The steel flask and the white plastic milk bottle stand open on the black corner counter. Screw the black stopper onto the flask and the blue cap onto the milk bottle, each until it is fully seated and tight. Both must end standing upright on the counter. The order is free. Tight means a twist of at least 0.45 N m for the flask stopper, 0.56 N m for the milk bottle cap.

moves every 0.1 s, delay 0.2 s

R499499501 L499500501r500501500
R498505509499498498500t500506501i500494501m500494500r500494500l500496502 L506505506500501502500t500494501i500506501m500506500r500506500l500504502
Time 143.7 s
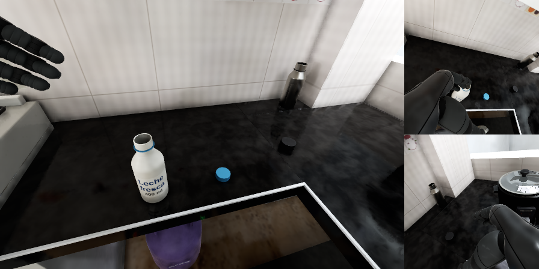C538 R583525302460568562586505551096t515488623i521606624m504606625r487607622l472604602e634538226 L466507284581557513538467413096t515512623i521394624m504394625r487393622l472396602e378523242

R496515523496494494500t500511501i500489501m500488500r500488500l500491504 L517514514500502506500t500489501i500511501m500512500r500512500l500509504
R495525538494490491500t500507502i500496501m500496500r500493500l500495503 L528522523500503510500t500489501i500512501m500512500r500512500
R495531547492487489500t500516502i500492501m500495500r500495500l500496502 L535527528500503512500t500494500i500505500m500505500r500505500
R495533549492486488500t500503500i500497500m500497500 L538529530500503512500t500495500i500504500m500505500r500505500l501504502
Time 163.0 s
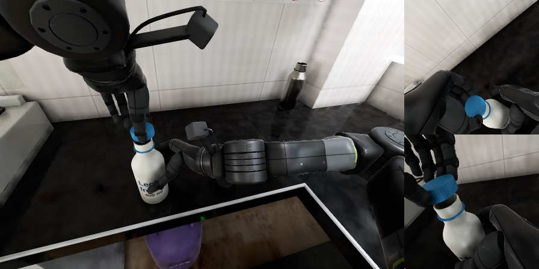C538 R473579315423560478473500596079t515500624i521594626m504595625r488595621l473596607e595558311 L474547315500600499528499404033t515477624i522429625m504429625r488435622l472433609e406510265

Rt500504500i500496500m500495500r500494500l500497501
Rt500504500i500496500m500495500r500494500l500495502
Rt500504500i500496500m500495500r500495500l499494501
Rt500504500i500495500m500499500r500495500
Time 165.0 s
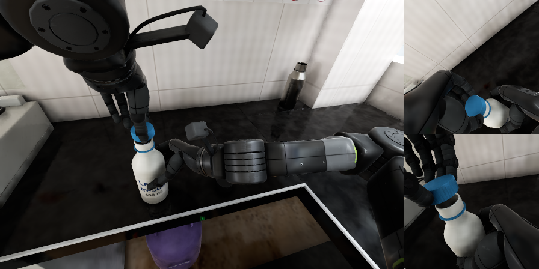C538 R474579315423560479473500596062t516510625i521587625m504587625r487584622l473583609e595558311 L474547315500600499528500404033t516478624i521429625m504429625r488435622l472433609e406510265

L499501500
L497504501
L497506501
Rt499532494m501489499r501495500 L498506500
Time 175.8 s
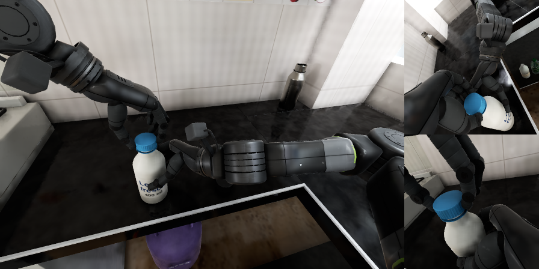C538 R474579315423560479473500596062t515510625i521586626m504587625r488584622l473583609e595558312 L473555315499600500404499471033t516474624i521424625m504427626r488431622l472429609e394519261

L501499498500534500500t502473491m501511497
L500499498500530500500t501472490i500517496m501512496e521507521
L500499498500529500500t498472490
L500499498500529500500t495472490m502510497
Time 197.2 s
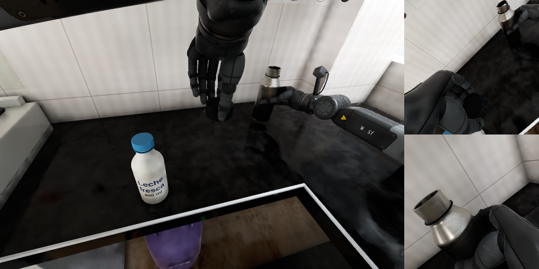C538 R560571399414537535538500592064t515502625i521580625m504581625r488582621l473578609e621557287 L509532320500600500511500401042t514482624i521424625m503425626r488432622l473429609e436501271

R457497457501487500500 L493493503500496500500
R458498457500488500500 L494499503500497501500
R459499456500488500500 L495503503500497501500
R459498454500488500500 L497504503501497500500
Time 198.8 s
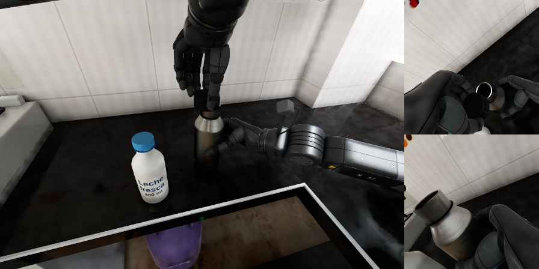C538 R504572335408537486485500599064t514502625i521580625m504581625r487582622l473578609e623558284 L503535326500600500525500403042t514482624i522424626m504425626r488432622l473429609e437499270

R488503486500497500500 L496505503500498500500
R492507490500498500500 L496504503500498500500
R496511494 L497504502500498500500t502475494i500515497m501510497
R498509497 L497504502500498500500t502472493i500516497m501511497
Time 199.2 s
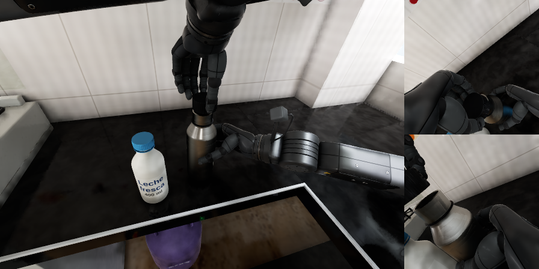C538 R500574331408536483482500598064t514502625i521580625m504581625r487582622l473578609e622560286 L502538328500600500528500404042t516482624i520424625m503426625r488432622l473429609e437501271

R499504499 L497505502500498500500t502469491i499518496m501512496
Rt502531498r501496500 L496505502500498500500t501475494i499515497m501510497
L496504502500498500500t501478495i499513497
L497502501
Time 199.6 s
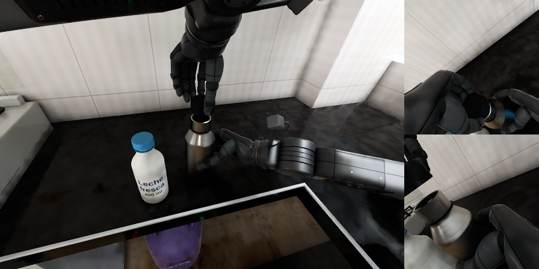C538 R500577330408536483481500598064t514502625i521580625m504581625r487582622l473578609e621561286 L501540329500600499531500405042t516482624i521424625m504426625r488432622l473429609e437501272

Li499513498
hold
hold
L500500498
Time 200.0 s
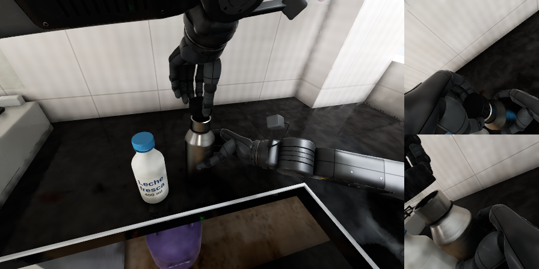C538 R500577330408536483481500598064t514502625i521580625m504581625r487582622l473578609e621561286 L501541330500600499532500405042t516482624i521424625m504426625r488432622l473429609e437502272

L501503497
L501505496
L500506497
L499505498501498499500t500478495
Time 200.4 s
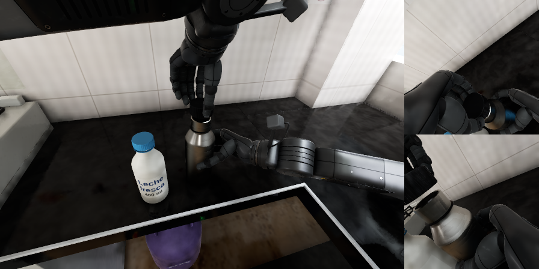C538 R500577330408536483481500598064t514502625i521580625m504581625r487582622l473578609e621561286 L501542329500600499532500405042t516482624i521424625m504426625r488432622l473429609e437502272

L499504498501493499500
L499502499500488500500
L500501499500486500500
R500498498 L501500499500486500500
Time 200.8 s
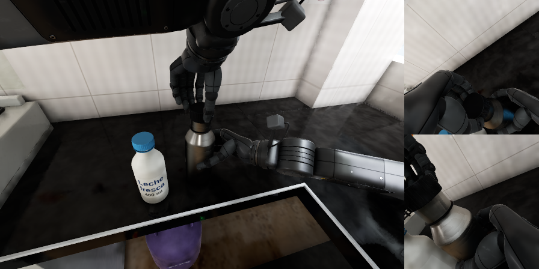C538 R500577330408536483481500598064t514502625i521580625m504581625r487582622l473578609e622561286 L501544329500600500539500408042t515482624i521424625m504425625r488432622l473429609e439502273

Rt503531498 L500500498500487500500
L499501497500487500500t501475494i499515497
L499501497500487500500t501472493i499517497m501511497
L498501497500486500500t502469491i499518496m501512496
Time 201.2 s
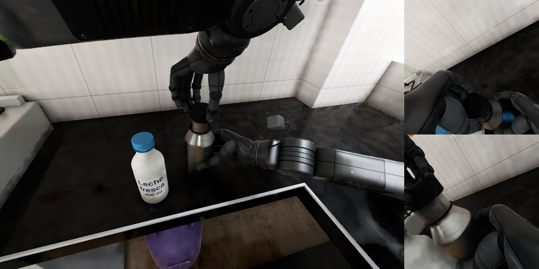C538 R500577330408536483481500598064t515502625i521580625m504581625r487582622l473578609e621561286 L501544329500600500556500417042t515482624i521424625m504425625r488432622l473429609e444502273

L498501498499486500500
L498501499499486500500
L499501500500487500500
L500501499500488500500
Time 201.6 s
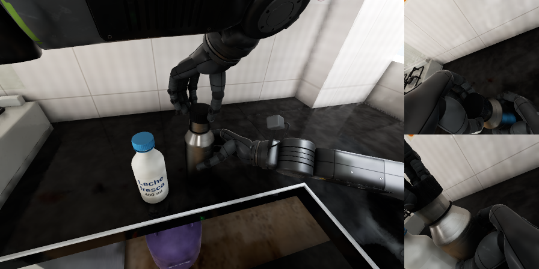C538 R500577330408536483481500598064t515502625i521580625m504581625r487582622l473578609e621561286 L501544329500600500570500429041t514481624i521424625m504425625r488432622l473429609e449502273

hold
hold
hold
hold
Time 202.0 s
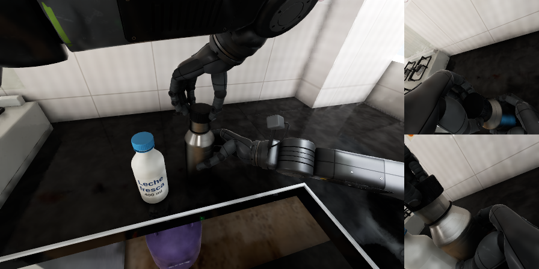C538 R500577330408536483481500598064t515502625i521580625m504581625r487582622l473578609e621561286 L501544329500600500577500437041t514481624i521424625m504425625r488432622l473429609e452503273

hold
L500501498
hold
hold
hold
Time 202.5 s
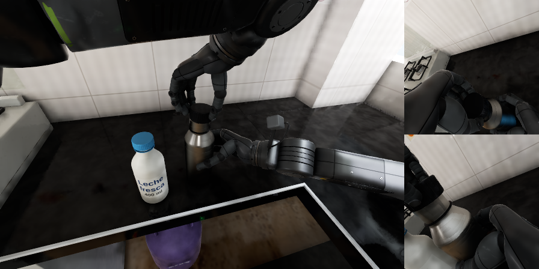C538 R500577330408536483481500598064t515502625i521580625m504581625r487582622l473578609e621561286 L501545329500600500577500437041t514481624i521424625m504425625r488432622l473429609e452503273

hold
L499502498
L499501498
Rt504531498r499496499 L499500498
hold
L500499499
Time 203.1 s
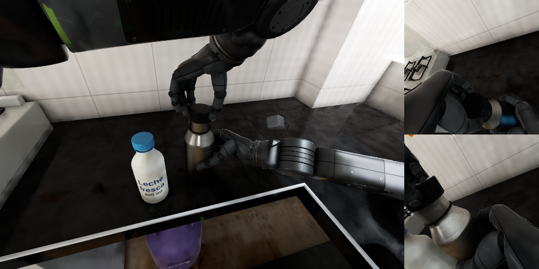C538 R500577330408536483481500598064t515502625i521580625m504581625r487582622l473578609e621561286 L501545329500600500577500437041t514481624i521424625m504425625r488432622l473429609e452503273

L501498499
L501499498
L500499497t503471492m501512497
L499498496t502477495i499514497m501510498
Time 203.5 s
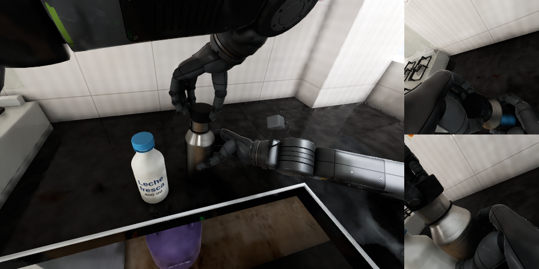C538 R500577330408536483481500598064t515502625i521580625m504581625r486582621l473578609e621561286 L502544329500600500577500437041t514481624i521424625m504425625r488432622l473429609e453503273

L498499497t503474494i499516497m501511498
L498501498
Lt502479495i499514497m501510497
L499501499
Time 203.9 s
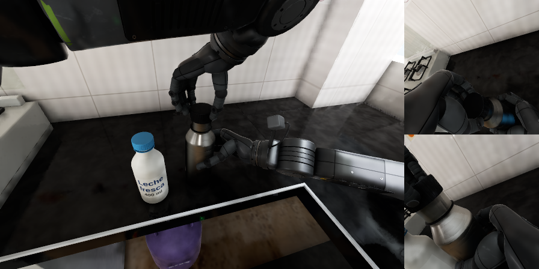C538 R500577330408536483481499598064t516502625i521580625m504581625r486581621l473578609e621561286 L501544329500600500577500436042t515482624i521424625m504425625r488432622l473429609e452503273

L500501498
L500502498
L499502498t501476495
L499502498t502473493i499515497m501510497
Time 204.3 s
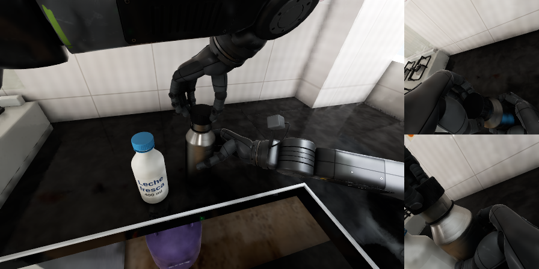C538 R500577330408536483481500598064t516502625i521580625m504581625r486581621l473578609e621561286 L501545329500600500577500436042t515482624i521424625m504426625r488432622l473429609e452503274

L499502498500499499500t502470492i499517497m501511497
L499502499500499498500t502469491i499518496m501512497
Rt501531498m501491499r501496500 L499502499t502470492i499517496
L499502499500499498500t501479496i499513498m500510498
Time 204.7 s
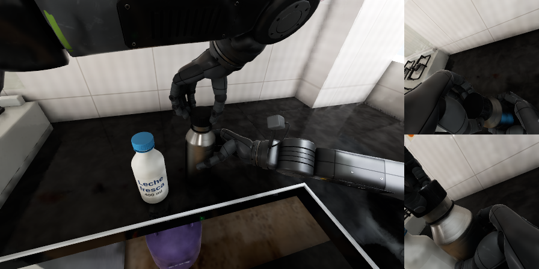C538 R500577330408536483481500598064t516502625i521580625m504581625r486581621l473578609e621561286 L501547329501600500578499437042t515482624i521424625m504425625r488432622l473429609e451504274

L499502498
L499501498499499498500t501478495
L499501498
L499502499500499498500
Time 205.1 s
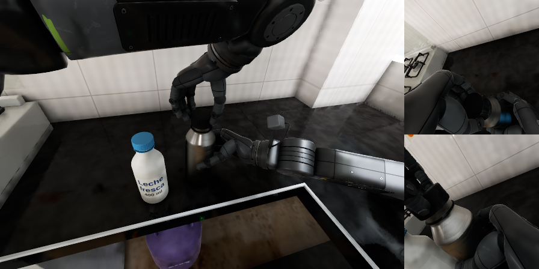C538 R500577330408536483481500598064t515502625i521580625m504581626r487582622l473578609e621561286 L502548329503600500578497438042t515482624i521424626m503426626r488432622l473429609e451504274

L499502499500499498500
L499503498t501475494i500515497m501510497
Lt502472493i500517497m501511497
L500503498499500499500t502469492i499518496m501512497
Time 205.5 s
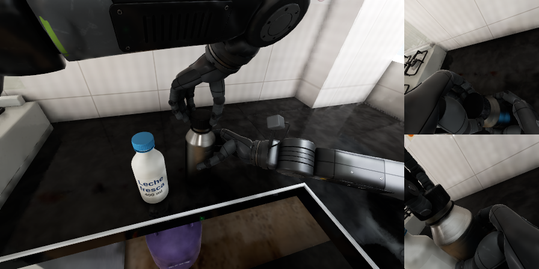C538 R500577330408536483481500598064t515502625i521580625m504581626r487582622l473578609e622561286 L501548329505600499579496439042t515482624i521424626m503426625r488432622l473429609e450505275

Lt502469491m501512497
L500503498500499499500
L500502498
hold
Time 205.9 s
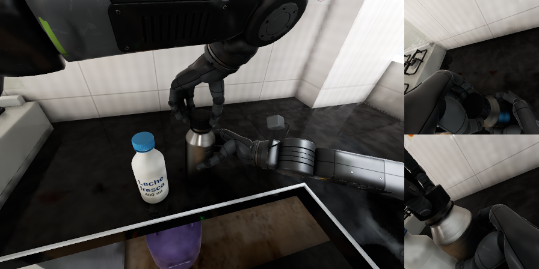C538 R500577330408536483481500598064t515502625i521580625m504581626r487582622l473578609e622561286 L501548329506600499579495439041t515482624i521424625m503426625r488432622l473429609e450505275

L499499499
hold
L500500498500500500500
L500500498
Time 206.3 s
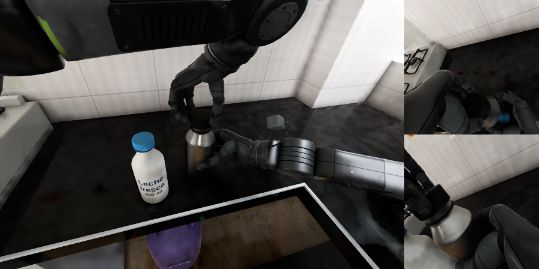C538 R500577330408536483481500598064t515502625i521580625m504581626r487582622l473578609e621561286 L501548329506600499580495440041t515482624i521424625m503426625r488432622l473429609e449505275

hold
L499500498500508500500
L499500499501526500500
L498500499502542499500
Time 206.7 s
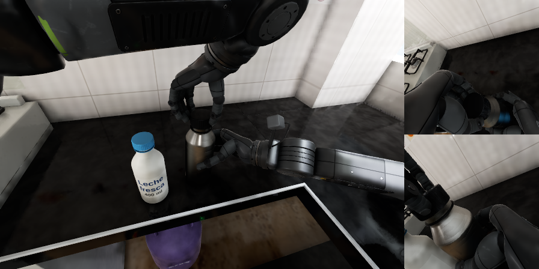C538 R500577330408536483481500598064t515502625i521580625m504581626r487582622l473578609e621561286 L501548329505600499578495437041t515481624i521424625m503426625r488432622l473429609e449505275

L498500499503551499500
L498500498503553499500
L499500498504553499500
L500500498503553499500
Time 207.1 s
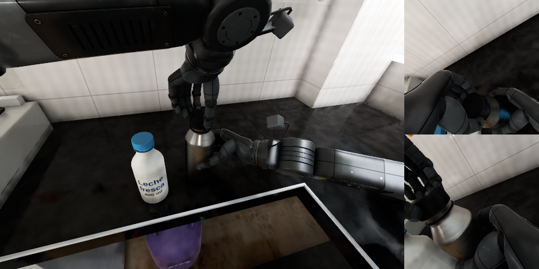C538 R500577330408536483481500598064t516502625i521580625m504581626r487581622l473578609e622561286 L501548329505600499527498404041t515482624i521424625m503426625r488432622l473429609e432508276

L499500499503553499500
L499500499503553499500
L498500499503553499500
L499500500503553499500t501470491
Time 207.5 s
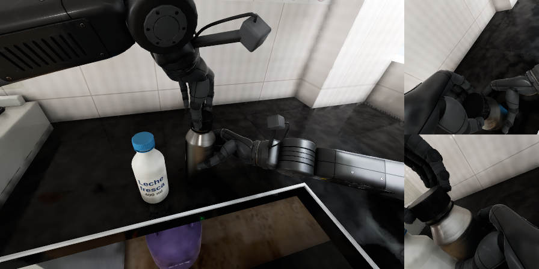C538 R500577330408536483482500598064t515502625i521580625m504581626r487581622l473578609e622561286 L501549329505600499457501410041t515481624i521424626m503426625r488432622l473429609e417521278

L499500500503553499500
L500500500503552499500
L500500500503552498500
L500500499503553498500
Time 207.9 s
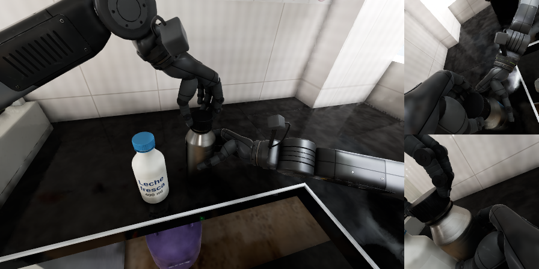C538 R501577330408536483482500598064t515502625i521580625m504581626r487582622l473578609e622561286 L501549329504600499409504459041t515481624i521424626m503425626r488432622l473429609e417534283

L500500499503553499500
L501500499503551499500
L501500498502544499500
L501500498502538499500
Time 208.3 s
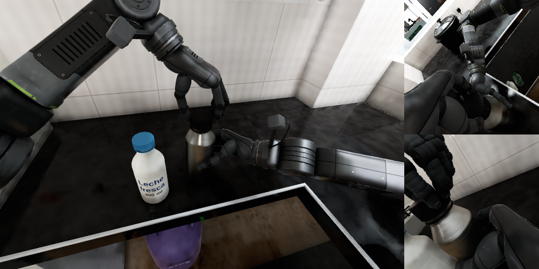C538 R501577330408536483482500598064t515502625i521580625m504581626r487581622l473578609e622561286 L501549329505600500404505528041t515481624i521424626m503425626r488432622l473429609e433538288

L500500498502534499500
L500500497501530499500
L499500497500518500500
L499499498
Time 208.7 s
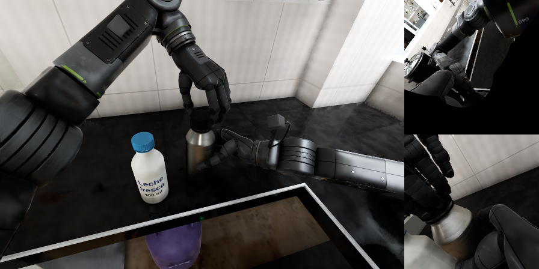C538 R500577330408536483481500598064t515502625i521580625m504581626r487581622l473578609e622561286 L501549329506600500428505569041t515481624i521424626m503425626r488432622l473429609e449532288

L498500498500501500500t500470492m502513495
hold
L499500498
Re501500499 Lt501473493i499517496m501512496e503495498
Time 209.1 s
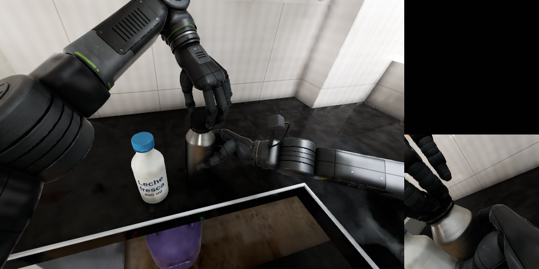C538 R500577330408536483481500598064t516502625i521580625m504581626r487581622l473578609e622561286 L501549329506600500432504573041t514481624i521424626m504425626r488432622l473429609e452529287

Lt500487498i500508499m500506499
Lt501500500i500499500m499500500
Lt500501500m500499500r500499500l500499500
Lt500501500i499498500m500498500r500498500l500498500
